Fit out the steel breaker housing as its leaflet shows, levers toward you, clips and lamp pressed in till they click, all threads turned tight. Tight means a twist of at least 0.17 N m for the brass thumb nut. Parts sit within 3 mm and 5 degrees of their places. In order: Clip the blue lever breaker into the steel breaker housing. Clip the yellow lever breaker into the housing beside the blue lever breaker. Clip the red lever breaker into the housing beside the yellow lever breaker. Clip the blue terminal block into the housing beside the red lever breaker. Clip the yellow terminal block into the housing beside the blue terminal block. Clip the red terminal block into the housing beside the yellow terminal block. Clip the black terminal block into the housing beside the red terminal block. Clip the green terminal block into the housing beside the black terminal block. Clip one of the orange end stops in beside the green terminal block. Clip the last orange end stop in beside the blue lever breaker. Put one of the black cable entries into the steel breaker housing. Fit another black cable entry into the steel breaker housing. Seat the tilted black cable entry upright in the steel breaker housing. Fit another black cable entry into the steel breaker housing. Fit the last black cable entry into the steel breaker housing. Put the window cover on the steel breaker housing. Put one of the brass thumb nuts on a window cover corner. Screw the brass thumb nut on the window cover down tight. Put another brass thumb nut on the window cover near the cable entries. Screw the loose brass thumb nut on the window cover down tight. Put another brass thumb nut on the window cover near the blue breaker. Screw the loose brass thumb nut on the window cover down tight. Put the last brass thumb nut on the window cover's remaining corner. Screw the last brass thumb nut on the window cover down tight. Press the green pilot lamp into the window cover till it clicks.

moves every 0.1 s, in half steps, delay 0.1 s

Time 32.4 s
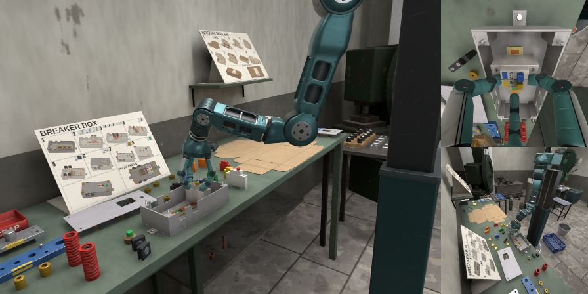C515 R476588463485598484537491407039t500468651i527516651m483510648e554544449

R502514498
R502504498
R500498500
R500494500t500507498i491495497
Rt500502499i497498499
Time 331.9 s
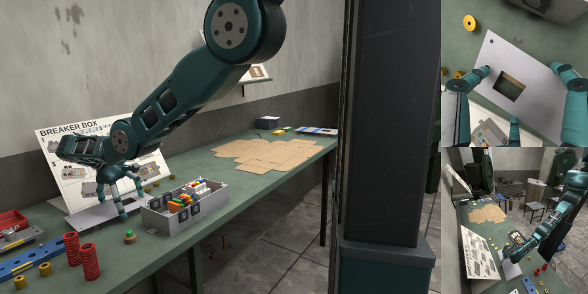C515 R419599463517597517432524431126t500441656i566538652m432539652e454535408

R500470500
R500468500
R500468500
R500474498
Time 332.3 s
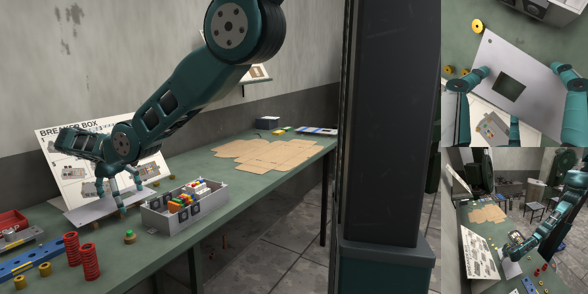C515 R419593463517597517432524431126t500441656i566538652m432539652e454536408

R500486498
hold
R500498500
hold
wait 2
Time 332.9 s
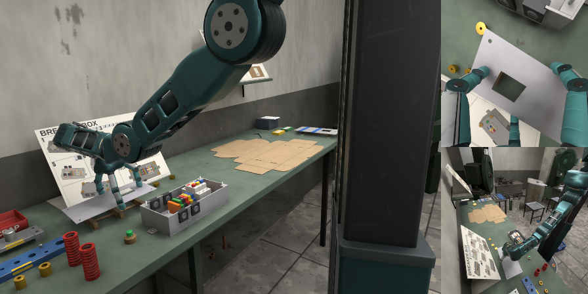C515 R419592463517597517432524431126t500441656i566538652m432539652e455536407

R502482500
R506466503498500500500
R519452507
R539450511496498499500
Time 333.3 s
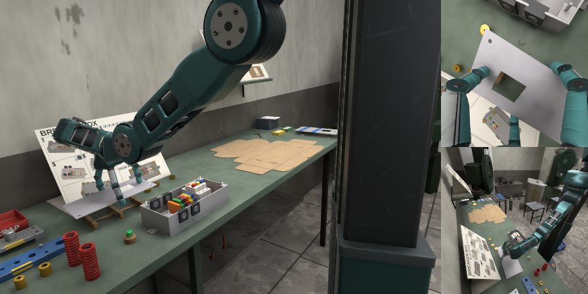C515 R421586464517597517432524431126t500441656i566538652m432539652e456537408

R567462513494498499500
R587476513492496499500
R597484513494496501500
R597484511496496503500
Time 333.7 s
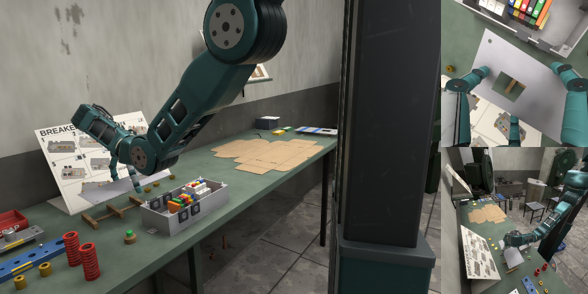C515 R437580466516598513434521428126t500441656i566538652m432539652e466547408

R598484507498496502500
R596484502500496502500
R591486500500496502500
R583490499500496502500
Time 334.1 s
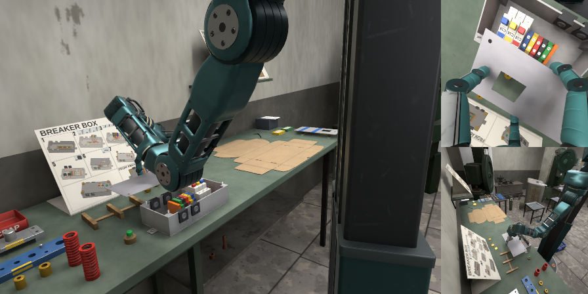C515 R457577467514598513436519426126t500441656i566538652m432539652e479556406

R568498501500496502500
R554504501500496502500
R540508503502496502500
R524508503
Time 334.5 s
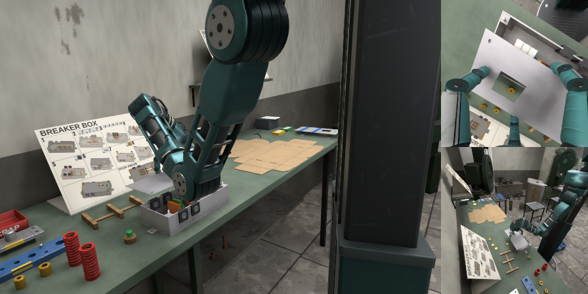C515 R469578467512598514438518424126t500441656i566538652m432539652e487561404

R512506502
hold
hold
hold
hold
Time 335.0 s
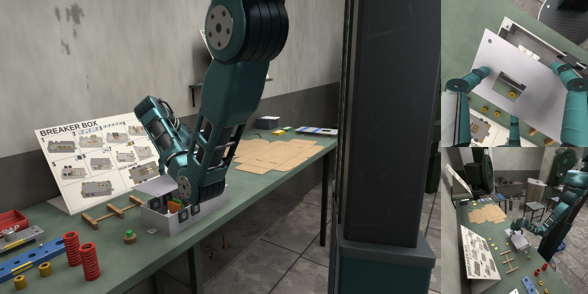C515 R471579468512598514438519424126t500441656i566538652m432539652e489561403

hold
R500498500500500502500
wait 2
R511502491
R523506481
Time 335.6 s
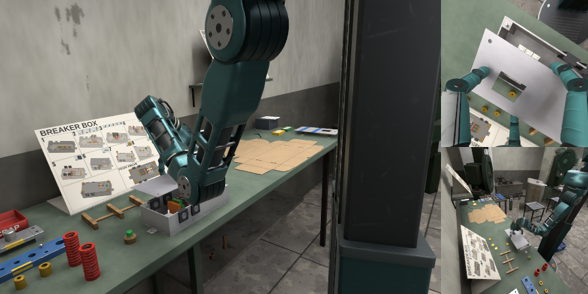C515 R471579468511598514438518424126t500441656i566538652m432539652e489562403

R532512474
R532516472502498500500
R523522481
R511524491500500500500
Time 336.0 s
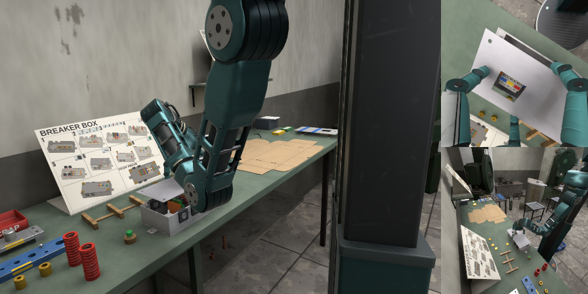C515 R477582463511598515439519423126t500441656i566538652m432539652e495566397

R502522498
R500520500
R500518500
R500514500
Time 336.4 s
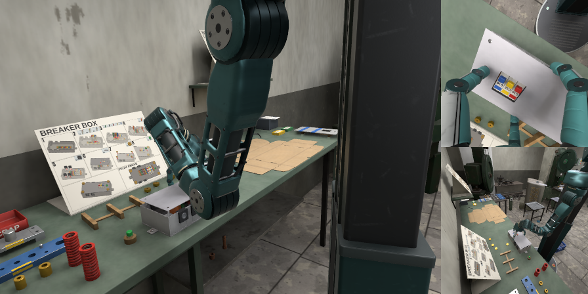C515 R478587462511598515439519423126t500441656i566538652m432539652e496566395

R500508500
hold
hold
hold
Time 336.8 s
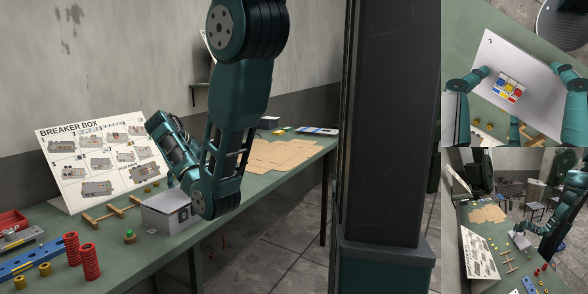C515 R478588462511598515439519423126t500441656i566538652m432539652e497566395

hold
R498504500t500496500i477487503m522487504
R498506500t500494499i481489503m519489504
R498508500t500492499i483490503m517490504
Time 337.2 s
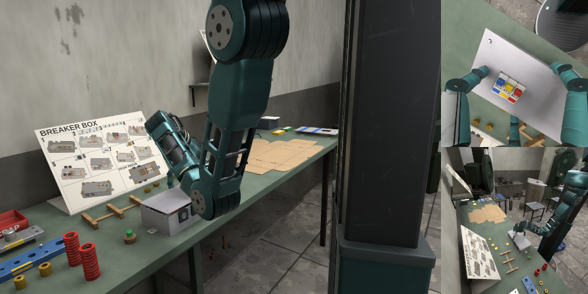C515 R478589462511598515439519423128t500438656i567538652m432539652e497566395

R498510500t500493499i484491503m515491503
R500512500t500493499i485491503m514492503
R500514500t500492499i486492503m513493503
Rt500488499i491495503m508495503
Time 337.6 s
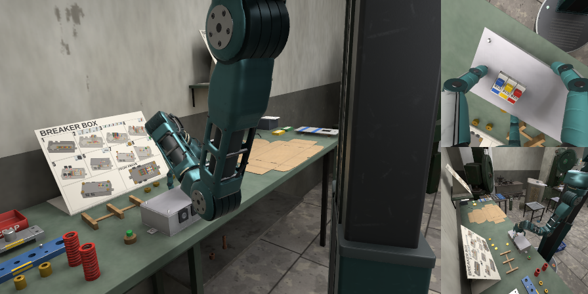C515 R478590462511598515439518423132t500434655i567539652m431540652e497567394

Rt500483497i502501501m499501501
Rt500482495i509505498m493504498
Rt500486495i510505497m492505497
Rm493504497
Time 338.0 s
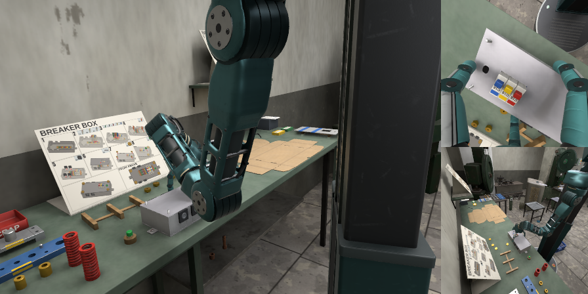C515 R478591462511598515438519423148t500414651i574543651m426543651e497567394

Ri503502499m497502499
Rt500499500
hold
hold
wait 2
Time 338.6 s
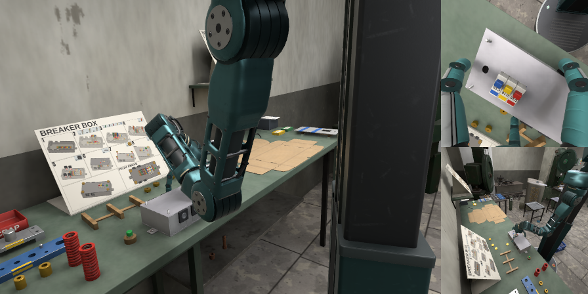C515 R478591462511598515439519423148t500411650i577545650m423545650e497567394

R500490500
R500476500
R500464500
R500458500
R500458500
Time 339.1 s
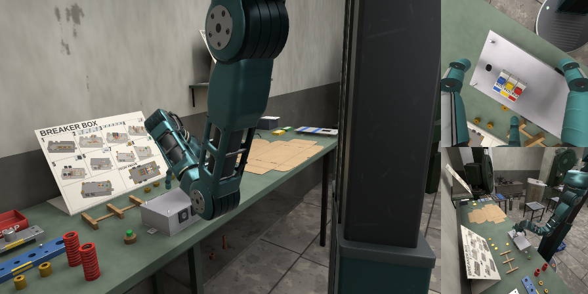C515 R478585462511598515438519423148t500411650i577545650m423545650e495566396

R500462500
R498472500
R500482500
R500490500
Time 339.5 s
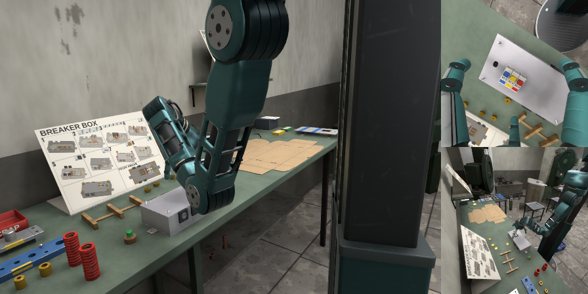C515 R478578462511598515439519423148t500411650i577545650m423545650e493564399

hold
hold
R500500500
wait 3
Rt500502501i498499501m501499501
Rt500503502i497498502m503498502
Rt500504502i496498502m504498502
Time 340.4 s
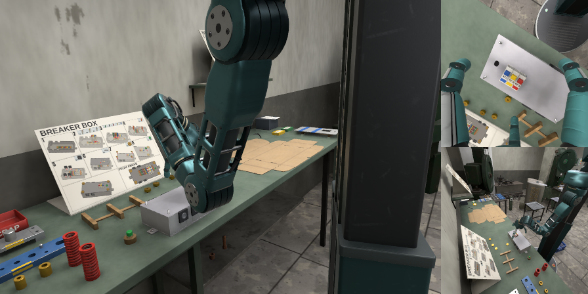C515 R478577462511598515439519423148t500412650i577544650m423544650e493564399

Rt500503502i497498502
Rt500502501m502499501
hold
hold
hold
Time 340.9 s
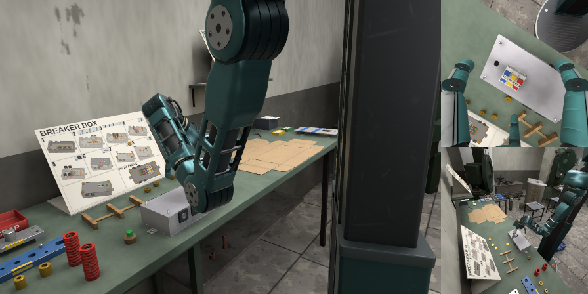C515 R478577462511598515439519423148t500416653i573542652m427542652e493564399

R483498508498494500500t500506500i495497500m505497500
R461496519496486501500t500511500i490494500m510494500
R439498532492476501500t500511500i490494500m510494500
R426500543490470501500t500509500i490494500m510494500
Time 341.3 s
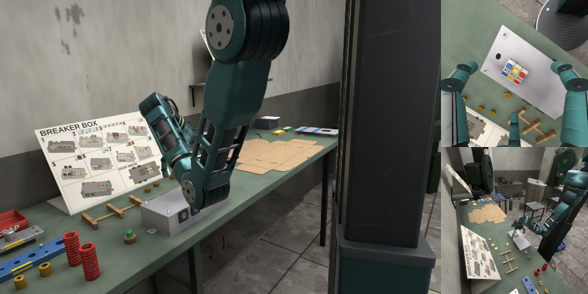C515 R471577466510599513446516417132t500425653i564537653m436537653e489562403

R412504555488462500500t500506500i490494500m510494500
R405508562490456501500t500505500i490494500m510494500
R404518568492454503500t500505500i490494500m510494500
R408526569491454505500t500507500i490494500m510494500
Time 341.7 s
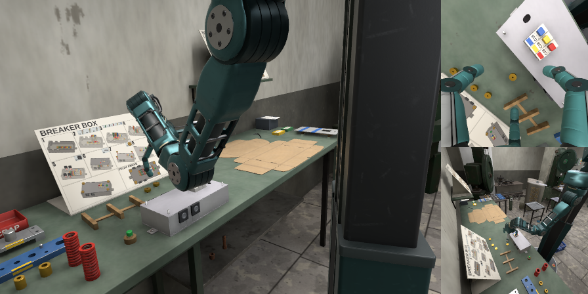C515 R452579478507600507473509404109t500433653i553530653m447530653e480553412

R415532568493456507500t500508500i490494500m510494500
R423532563495460507500t500509500i490494500m510494500
R437528554495466507500t500509500i490494500m510494500
R448522544495474507500t500509500i490494500m510494500
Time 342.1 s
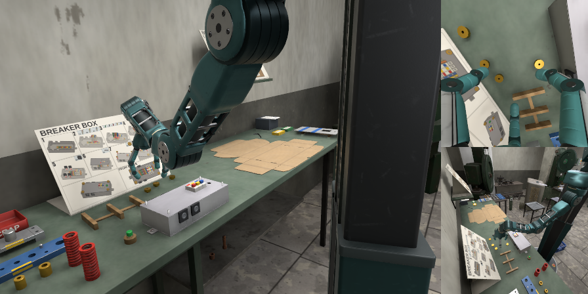C515 R435586491502600502501502400084t500443653i541524653m459524653e474543422

R464516532497480506500t500508500i490494500m510494500
R475510521499486504500t500509500i489494500m511494500
R489504511500492502500t500512500i489494500m511494500
R496500503t500512500i491495500m509495500
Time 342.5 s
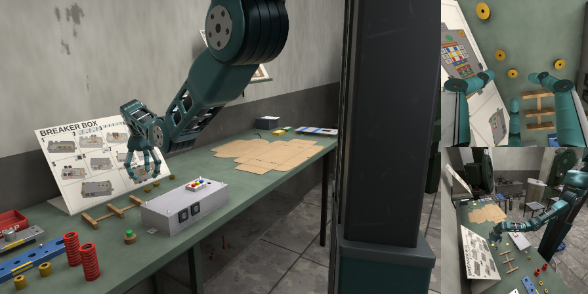C515 R429588496500600500512500401058t500455653i529517653m471517653e472537427

Rt500513500i495497500m505497500
Rt500513500i497498500m503498500
Rt500503499i496498499m504498499
Rt500505498i492495497m508495497
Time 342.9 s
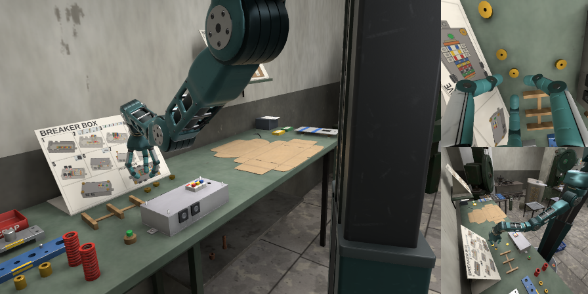C515 R429588496500600500512500401039t500469653i523513653m477513653e472537427

Rt500504500i499500500m501500500
Rt500505499i498499499m502499499
Rt500507498i496497498m504497498
Rt500499500i502501501m498501501
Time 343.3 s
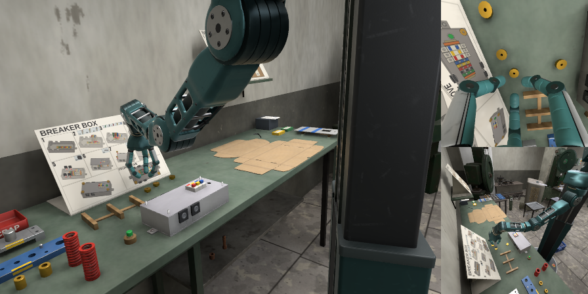C515 R429588496500600500512500401030t500474651i519511651m481511651e472537427

R500502500t500500501i504502501m496502501
R500516500i505503502m495503502
R502530502t500500501
R502544502
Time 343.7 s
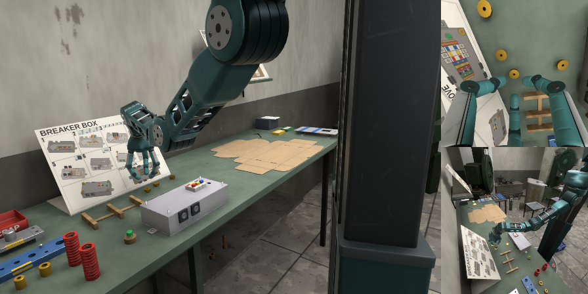C515 R429591496500600500512500401035t500474652i522513652m478513652e472537426

R502548502
R502544500
R500536500
R500528500
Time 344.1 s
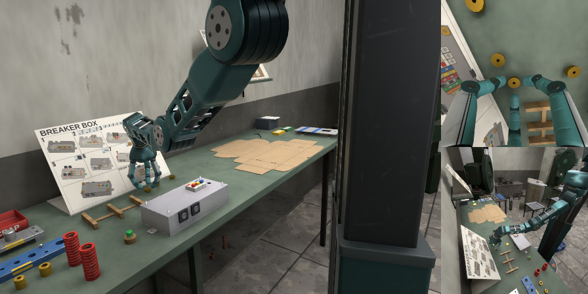C515 R430600496500600500512500401035t500474653i522513652m478513652e472537427

R500518502
R500510502
hold
R500500498500500498500
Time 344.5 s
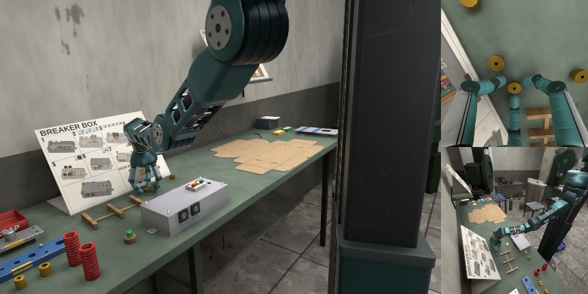C515 R430603496500600500512500401035t500474653i522513652m478513652e472536427

Rt500503500i498499500m502499500
Rt500506500i496498500m504498500
hold
Rt500506500i496498500m504498500
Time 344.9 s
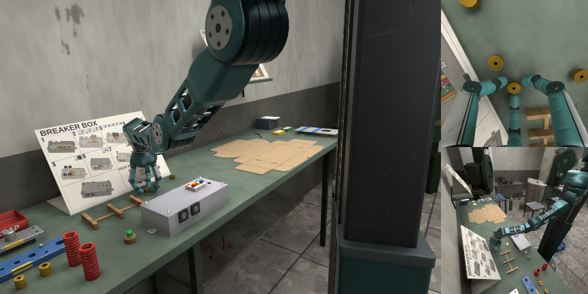C515 R430603496501600500512500401028t500478653i520511652m480511652e472536427

Rt500505500i496498500m504498500
Rt500506500i496498500m504498500
Rt500506500i496498500m504497500
R500500500t500502499i498499499m502499499
Rt500504497i494497497m506496497
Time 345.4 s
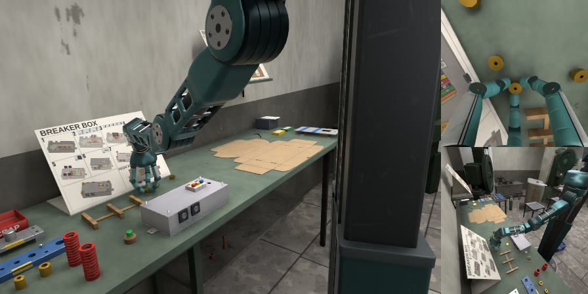C515 R430603496501600500512500401021t500483654i517510653m483510653e472536427

Rt500508495i490494494m510494494
Rt500510495i489494494m512493494
Rt500509496
hold
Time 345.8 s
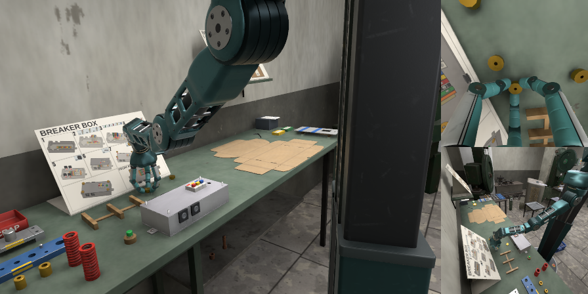C515 R430603496501600500512500401019t500484652i516509652m484509652e472536427

hold
R500490500
R500480500
R500472500
R500470500
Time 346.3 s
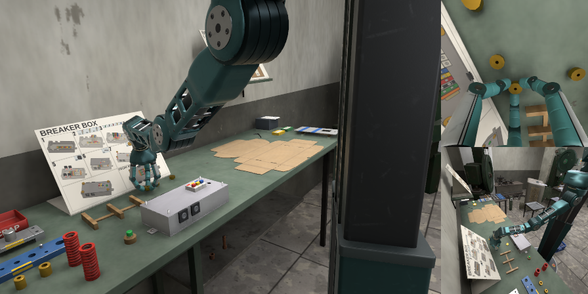C515 R430600496500600500512500401019t500484652i516509652m484509652e472537427

R500472500
R500478500
R500486500
hold
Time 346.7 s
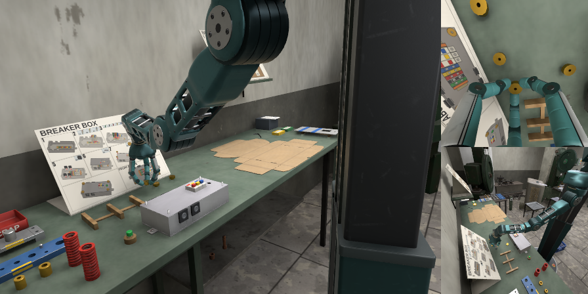C515 R430595496500600500512500401019t500484652i516509652m484509652e472537427

hold
hold
R500484500
R498468498
R492466485500496500500
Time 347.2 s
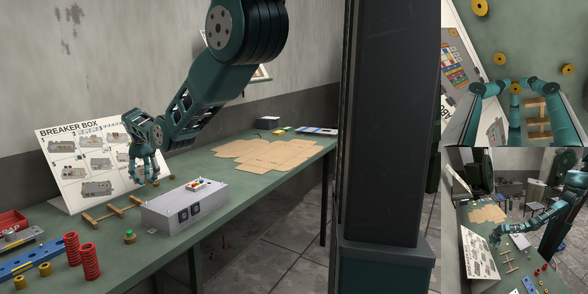C515 R430593496501600500512500401019t500484652i516509652m484509652e472537427

R488476470500490500500
R485488460498486500500
R483498459498486500500
R486504466500488500500
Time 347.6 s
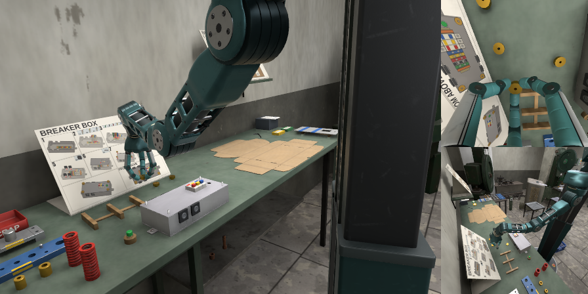C515 R427588490500600500519500402019t500484652i516509652m484509652e472541422

R491504477500492500500
R496502487
hold
hold
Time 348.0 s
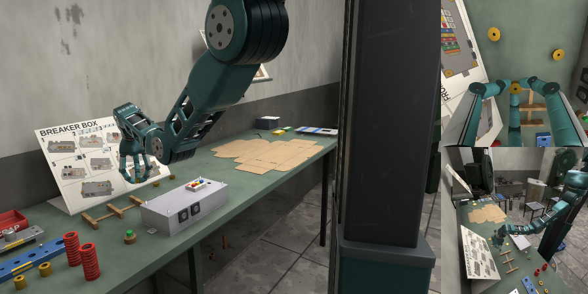C515 R425589486500600500524500403019t500484652i516509652m484509652e472543420

hold
R500496500
R500486500e500486502
R500470500e500468502
R500454500e500456502
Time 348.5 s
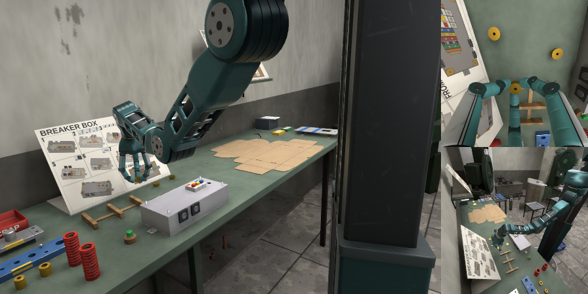C515 R425586486500600500524500403019t500484652i516509652m484509652e472540420

R500446500e500454502
R500446500e500456502
R500454500e500458502
R500460500e500458500
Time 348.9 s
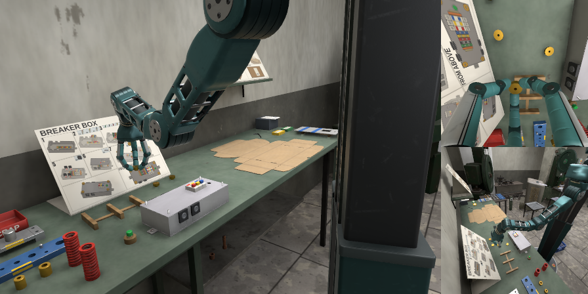C515 R425575486500600500524500403019t500484652i516509652m484509652e472531420

R500458500e500456500
R500458500e500456500
R500458500e500458500
R500458500e500458500
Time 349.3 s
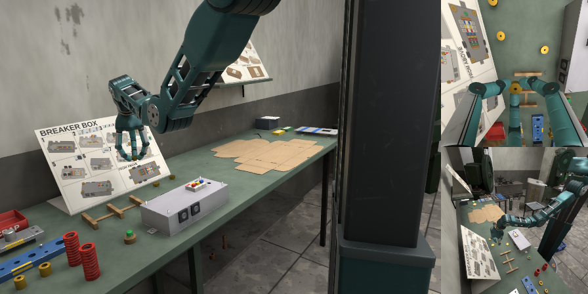C515 R425566486500600500524500403019t500484652i516509652m484509652e472522420

R500462500e502458500
R500476500e502464498
hold
hold
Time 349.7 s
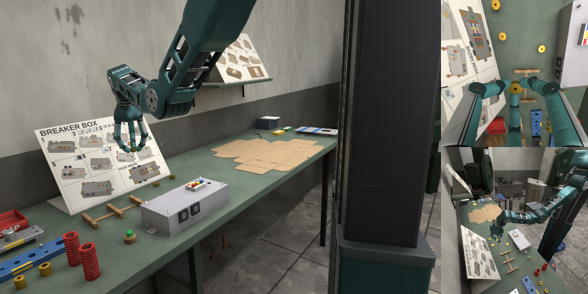C515 R425561486500600500524500403019t500484652i516509652m484509652e472515420

hold
hold
hold
B499500501
B490500507
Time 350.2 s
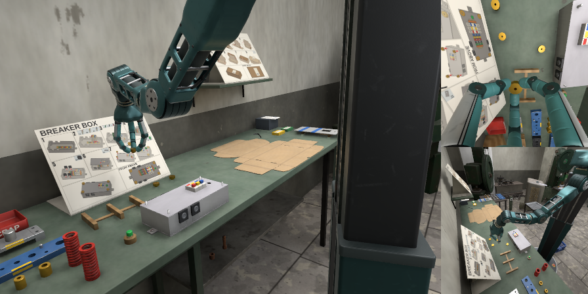C515 R425561486500600500524500403019t500484652i516509652m484509652e472515420

Rt500508497i489495495m512494494 B477500517
B462499529
R509490493i489495495m512494494 B450498537
Ri489495495m512494494 B441498543
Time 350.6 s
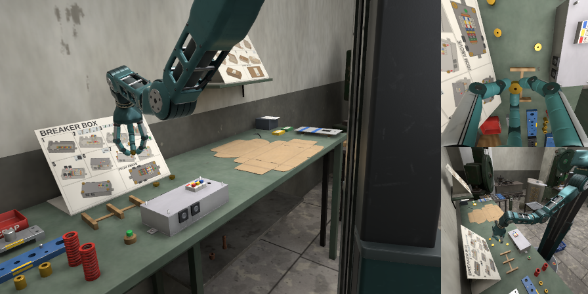C515 R428562477501600499530499405019t500484652i516509652m484509652e482515412

R507494495i489495495m512494494 B437498544
Ri489495495m512494494 B439498544
Ri489495495m512494494 B443498542
Ri489495495m512494494 B452498536
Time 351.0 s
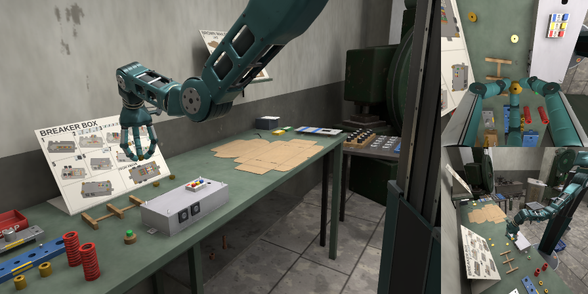C515 R441561456500600500542500409019t500484653i516509652m484509652e501515399

Ri489495495m512494494 B463499527
Ri489495495m512494494 B478499516
R497502503i489495495m512494494 B492499504
Ri489495495m512494494 B499500491
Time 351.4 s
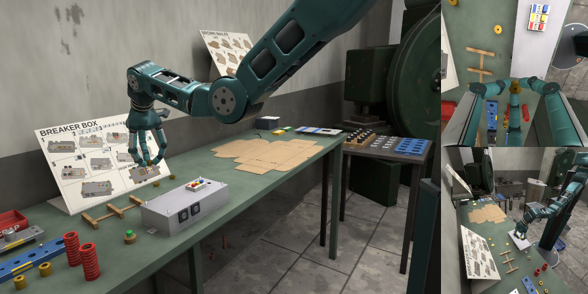C515 R449560445500600500548500412019t500484653i516509652m484509652e510515394

Ri489495495m512494494 B500500475
R497504503i489495495m512494494 B499500460
R505498504i489495495m512494494 B498500447
R509494503i489495495m512494494 B497500437
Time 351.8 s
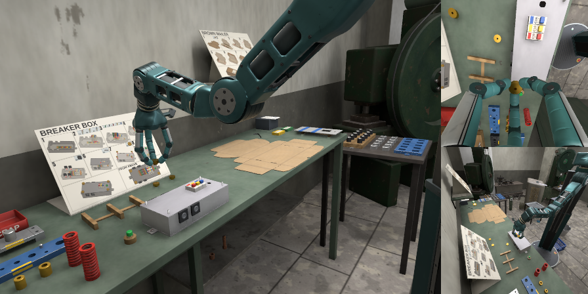C515 R455562456501600500541500409019t500484653i516509652m484509652e514515401

R506496502i489495495m512494494 B496500429
Ri489495495m512494494 B496500425
R498502500i489495495m512494494 B496500425
Ri489495495m512494494 B497500427
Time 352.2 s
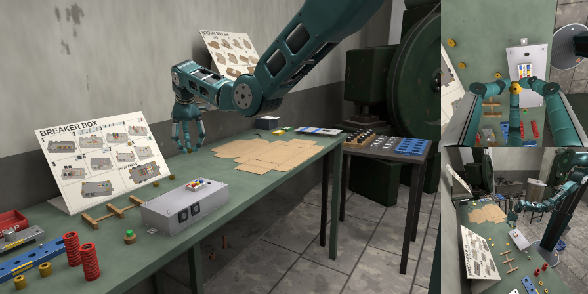C515 R481561480500600500521500402019t500484653i516509652m484509652e527515415

Ri489495495m512494494 B497500432
Ri489495495m512494494 B497500441
Ri489495495m512494494 B497500452
R498498498i489495495m512494494 B498499465
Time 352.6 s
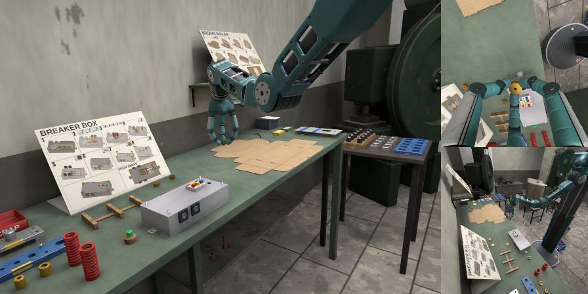C515 R507561497500600499502499400019t500484653i516509652m484509652e539515423

Ri489495495m512494494 B499499480
R494500499i489495495m512494494
R494500499i489495495m512494494
Ri489495495m512494494
